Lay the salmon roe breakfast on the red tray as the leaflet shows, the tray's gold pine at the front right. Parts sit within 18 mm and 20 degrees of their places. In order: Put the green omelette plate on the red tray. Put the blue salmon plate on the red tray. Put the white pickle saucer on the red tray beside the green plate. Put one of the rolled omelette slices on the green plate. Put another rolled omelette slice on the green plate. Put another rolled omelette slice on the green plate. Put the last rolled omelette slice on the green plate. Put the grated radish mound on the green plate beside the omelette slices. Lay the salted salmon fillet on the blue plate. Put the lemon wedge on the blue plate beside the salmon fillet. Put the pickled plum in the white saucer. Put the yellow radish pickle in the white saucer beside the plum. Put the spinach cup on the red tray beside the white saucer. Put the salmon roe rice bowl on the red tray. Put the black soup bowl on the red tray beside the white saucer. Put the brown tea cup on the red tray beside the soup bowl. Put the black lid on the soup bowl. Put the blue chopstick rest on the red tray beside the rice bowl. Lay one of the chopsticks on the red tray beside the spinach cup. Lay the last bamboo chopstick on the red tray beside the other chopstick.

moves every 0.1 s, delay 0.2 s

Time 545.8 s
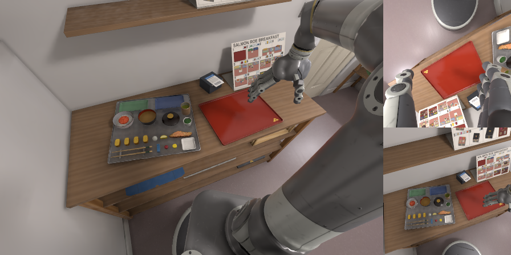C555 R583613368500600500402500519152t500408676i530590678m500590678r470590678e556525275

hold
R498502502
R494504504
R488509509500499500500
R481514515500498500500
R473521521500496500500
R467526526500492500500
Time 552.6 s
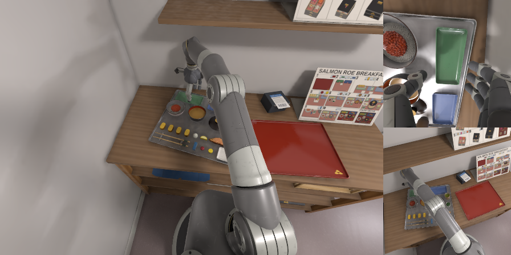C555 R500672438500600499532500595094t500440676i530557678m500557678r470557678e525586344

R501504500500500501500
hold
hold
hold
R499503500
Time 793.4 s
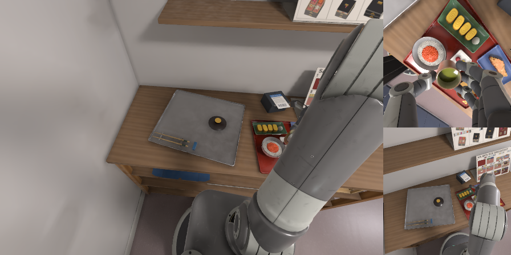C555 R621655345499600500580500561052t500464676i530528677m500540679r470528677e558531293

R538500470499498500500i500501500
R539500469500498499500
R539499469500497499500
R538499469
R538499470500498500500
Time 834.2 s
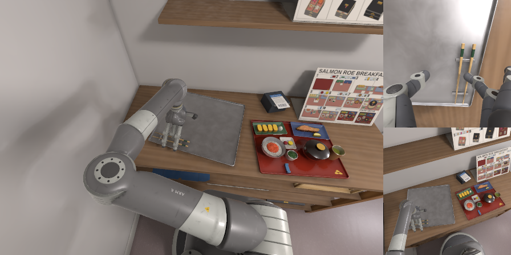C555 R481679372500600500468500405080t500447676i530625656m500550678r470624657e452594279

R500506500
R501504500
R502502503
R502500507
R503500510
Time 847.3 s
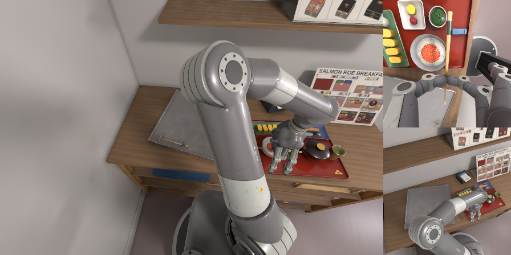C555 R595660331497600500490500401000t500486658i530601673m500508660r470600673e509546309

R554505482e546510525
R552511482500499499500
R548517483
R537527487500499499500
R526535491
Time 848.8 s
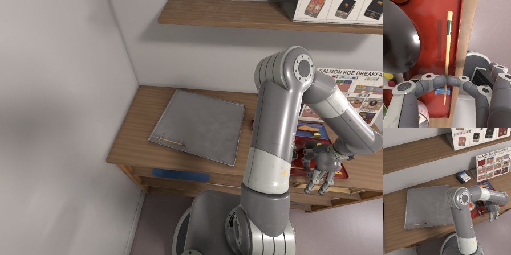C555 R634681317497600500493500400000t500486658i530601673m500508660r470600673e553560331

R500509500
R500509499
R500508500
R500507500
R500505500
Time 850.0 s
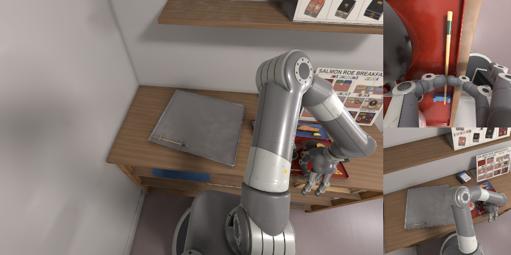C555 R634687316497600500493500400000t500486658i530601673m500508660r470600673e556563333

Rt500497500m500503500
Rt500492500i500509495m500510500r500509495
Rt500494500i500514491r500515491
Ri500516490r500516490
Ri500513491r500513491
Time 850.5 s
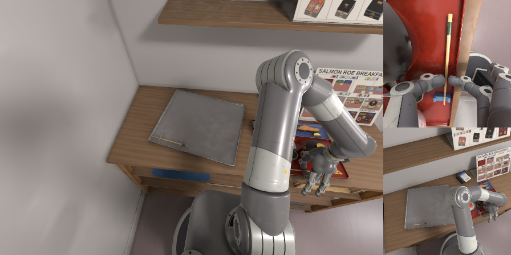C555 R634687316497600500493500400009t500482658i530605671m500514660r470604671e556563333

Ri500510492r500511492
Ri500507494
Rr500504496
hold
Rr500501499
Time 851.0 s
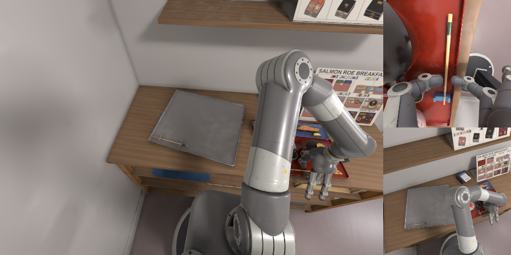C555 R634687316497600500493500400016t500479658i530623658m500518660r470624658e556563333

hold
R500498500
R500495500
R500490500
R500485500
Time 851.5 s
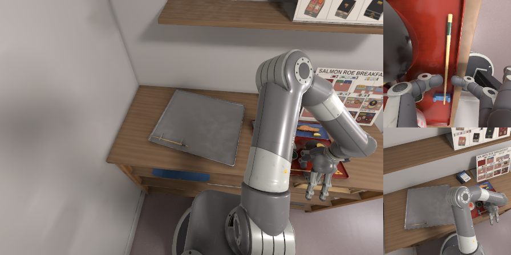C555 R634686316497600500493500400016t500479658i530624657m500518660r470625657e556563333

R500483500
R500483500
R500487500
R500494500
R500498500
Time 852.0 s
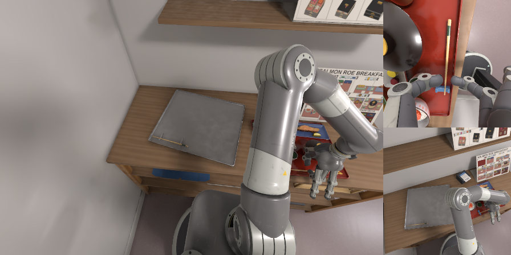C555 R634678317497600500493500400016t500479658i530624657m500518660r470624657e553558330

hold
hold
R500495500m500501500
R499489500
R492481502
R483477504
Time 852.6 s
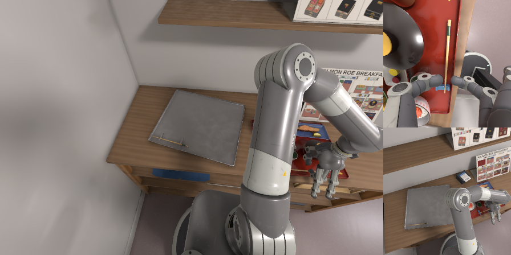C555 R634676316497600500493500400016t500479658i530624657m500518660r470624657e552557329

R468480508e462488490
R454486512500501500500e452489487
R447493514500502500500e450488482
R446498513500502500500e451493482
R446500513499503501500e449499483
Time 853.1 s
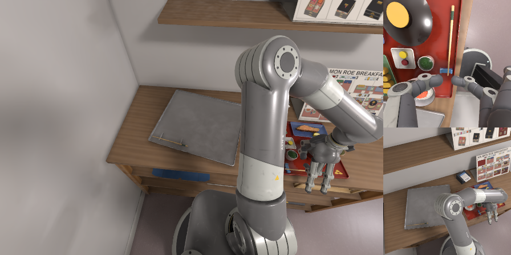C555 R621666320498600500493500400017t500479658i530624657m500519660r470624657e535550323

R445500514499503501500
R444500515500502501500
R444501514500502501500
R444501514500503500500
R443501515499503500500
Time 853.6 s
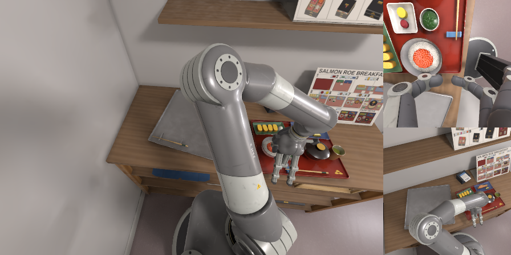C555 R590665328499600501487500401017t500479658i530624657m500519660r470624657e505550312

R441500516500502501500
R441500515500502501500
R442500515500503501500
R442501516500503501500
R442501516500502501500e473517466
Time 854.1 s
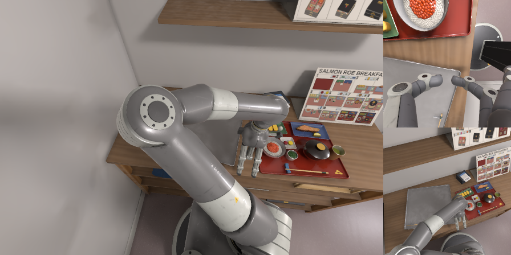C555 R558665336500600500482500402017t500479658i530624657m500519660r470624657e476560294

R442500515500502501500e478516468
R441500515500503501500e480518470
R441501516500503501500
R441501516500502501500
R441501516500502501500
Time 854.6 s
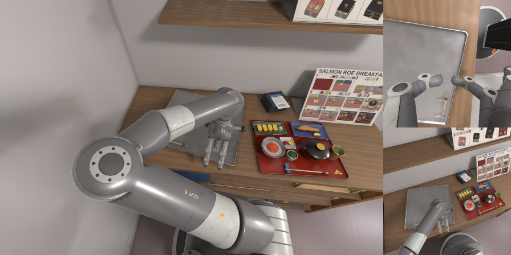C555 R525665345500600500476500403017t500479658i530624657m500519660r470624657e460572275

R441501515500502501500
R442500515500502501500
R442501516500503501500
R442503516500503501500
R446509515
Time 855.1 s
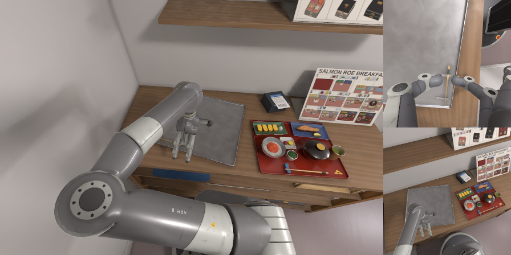C555 R493665353501600500472500404017t500479658i530624657m500519660r470624657e453583263

R454516513500501501500
R470521509
R486523505
R497518502
R500510501
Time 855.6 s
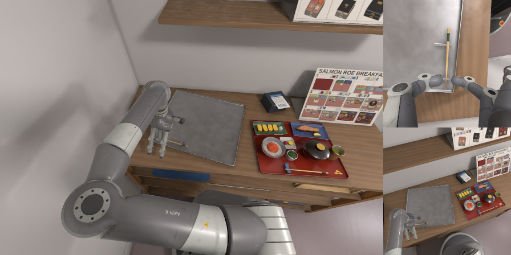C555 R466672360501600500468500405017t500479658i530624657m500519660r470624657e449594263

hold
R501501500
R501500500
hold
hold
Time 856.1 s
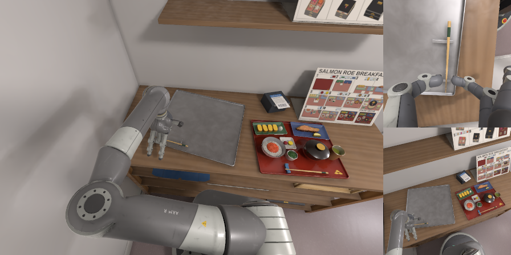C555 R465677361500600500468500405017t500479658i530624657m500519660r470624657e448598264

R501502500
R501506500
R501512500
R500518500
R500518500
R500514500
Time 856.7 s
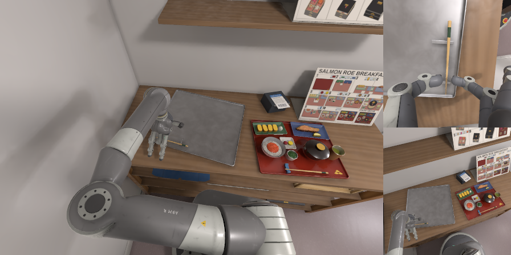C555 R465680361500600500468500405017t500479658i530624657m500519660r470624657e448599264

R501510500
R501508500
R500506500
R500504500
hold
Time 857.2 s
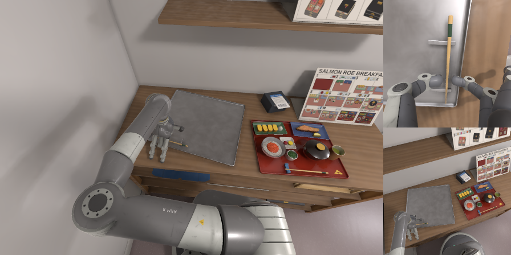C555 R466687361500600500468500405017t500479658i530624657m500519660r470624657e447604265

hold
Rt500501500m500499500
Rt500505500m500495500
hold
Rt500505500m500495500
Rt500504500m500495500
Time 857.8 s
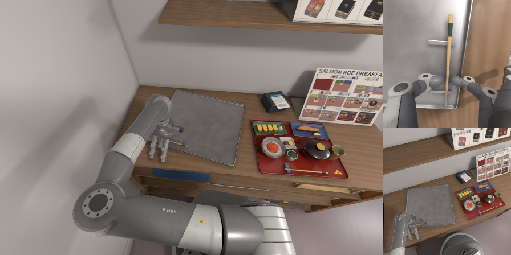C555 R466688361500600500468500405013t500481658i530624657m500517660r470624657e447605265

Rt500504500m500495500
Rt500504500m500495500
Rt500504500m500495500
Rt500504500
Rt500501499i500499501m500497498r500499501
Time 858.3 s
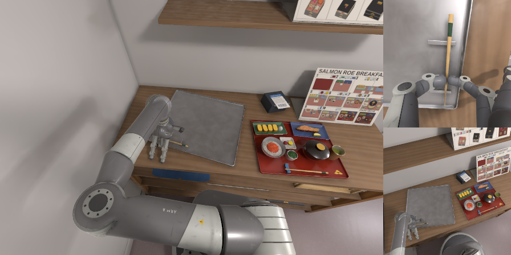C555 R466688361500600500468500405000t500487658i530624657m500510661r470624657e447605265

Rt500502497i500493506m500495496r500494505
Rr500493506
Rt500503498i500492506m500494497r500492506
Ri500492506r500492506
R500499500i500492506r500492506
R500496500i500492505r500492505
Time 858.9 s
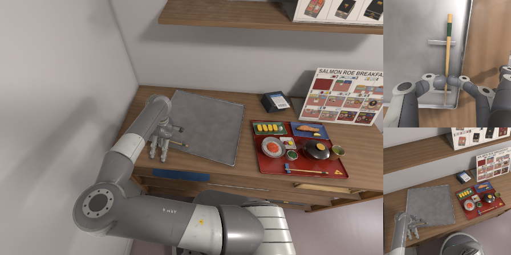C555 R466688361500600500468500405000t500487658i530617663m500509660r470618663e447605265

R500492500t500504498i500492505r500492505
R501488500i500493504r500493504
R503480499i500493504r500493504
R506470498
R518464494
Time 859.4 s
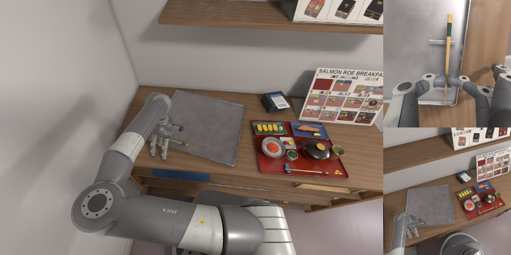C555 R466685361500600500468500405000t500487658i530606671m500509660r470606670e447603264

R534465489500499500500
R547473485500498500500
R555484482500498500500
R559492481500497499500
R561497480500497499500
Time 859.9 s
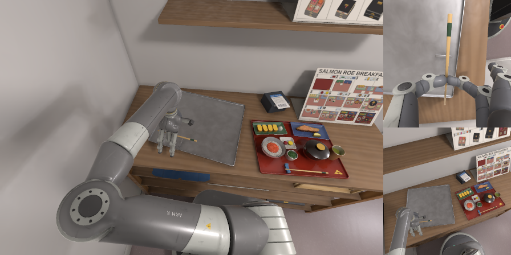C555 R479668356499600501470501405000t500487658i530601673m500509660r470601673e451587262

R561500480500498499500
R560500480500498499500
R561500480500497499500
R561500481500497499500
R561500481500498499500
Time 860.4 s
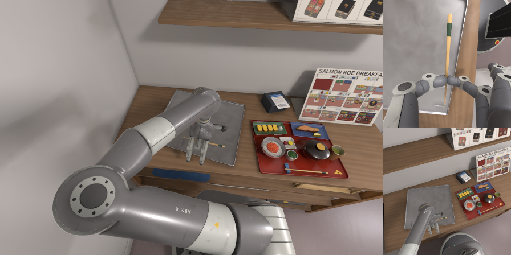C555 R513666345499600502475502403000t500487658i530601673m500509660r470601673e457575266

R561500480500498499500
R561500480500497499500
R561500481501497499500
R561500481501498499500
R561500481500498499500e545476537
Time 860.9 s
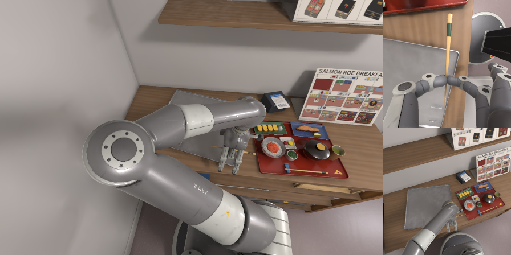C555 R546666334498600502480502402000t500487658i530601673m500509660r470601673e469562283

R559500482500498499500
R556500483501498499500
R554500485501498498500
R552500488500498498500
R551499490500498499500
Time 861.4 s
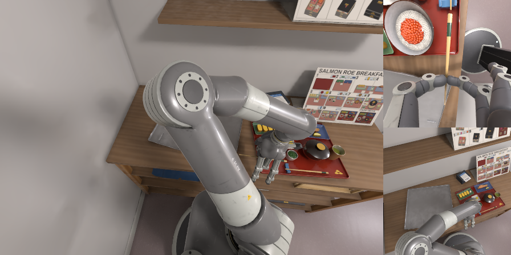C555 R578666323497600504485504401000t500487658i530601673m500509660r470601673e496549302

R551499493500498499500
R550499495500498499500e543505525
R549500497500498499500e538516531
R550502502501498499500e541517528
R551504505501498499500
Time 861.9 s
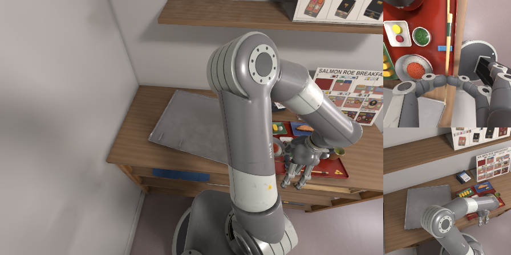C555 R606665318497600504490504401000t500487658i530601673m500509660r470601673e523545315

R548512505
R540523504
R525528503501500499500
R510526502
R501517500
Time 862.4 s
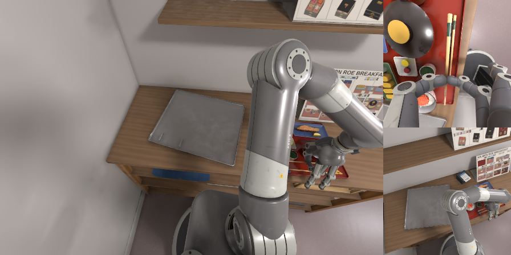C555 R632672320497600505492504400000t500487658i530601673m500509660r470601673e548555328

R499508500
R500503500
hold
hold
R499503501
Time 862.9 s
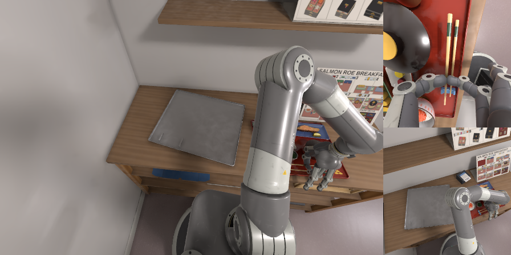C555 R635680320497600505493505400000t500487658i530601673m500509660r470601673e553560331

R499507501
R500509500
R500509499
R500508500
R500507500
